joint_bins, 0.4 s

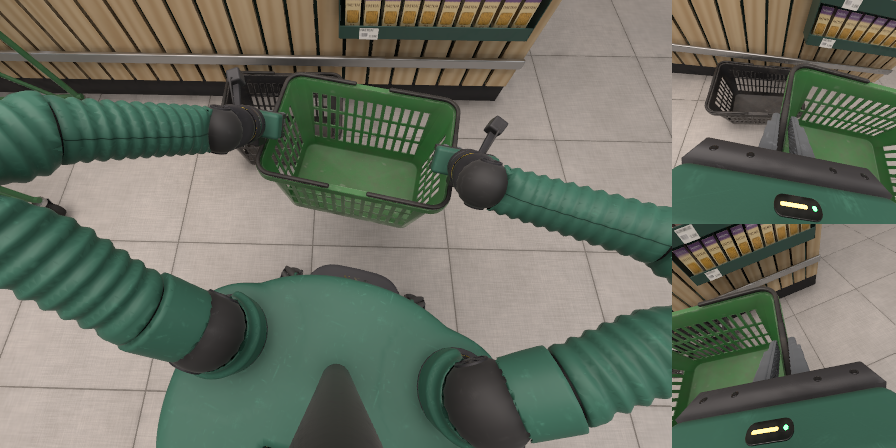R joints 61 67 93 136 61 -68 89, 536 -150 511, 71 0 -70, -1 -100 0, 17. L joints 80 37 78 135 59 -25 93, 538 263 512, 71 0 -70, 0 -100 0, 17. Torso joints 138. Base. Camera 87 10 1099, 35 8 -93, 23 -97 0

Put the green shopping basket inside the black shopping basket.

128 128 128 128 128 128 128 0 128 128 129 128 128 128 128 0 128 197 194 142
